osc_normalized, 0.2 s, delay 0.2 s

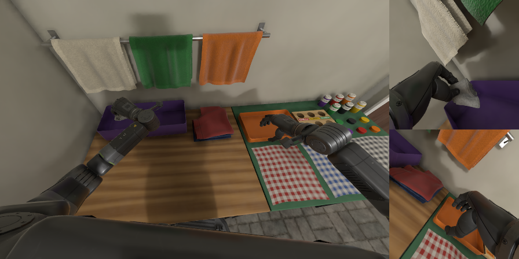R 449 -277 944, 24 9 -97, 91 33 26, 56, tips 15 11 124, 21 82 125, 4 82 125, -13 82 122, -27 85 109. L 528 406 949, 34 65 -67, -29 -61 -74, 6, tips 13 -32 125, 22 -52 126, 6 -54 128, -13 -48 122, -28 -49 109. Base. Head 5 52. Camera 73 6 1419, 60 5 -80, 9 -100 0

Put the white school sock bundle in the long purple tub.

[0.000, 0.000, 0.000, 0.000, 0.000, 0.000, -0.18, 0.000, 0.000, 0.000, 0.000, 0.000, 0.000, 0.000, 0.000, 0.000, 0.000, 0.000, 0.000, 0.000, 0.000, 0.000, 0.038, 0.162, -0.072, -0.008, -0.048, 0.187, 1.00, 0.000, 0.000, 0.000, 0.000, 0.000, 0.000, 0.000, 0.000, 0.000, 0.000, 0.000, 0.000, 0.000, 0.000, 0.000, 0.000, 0.000, 0.000, 0.000, 0.000]
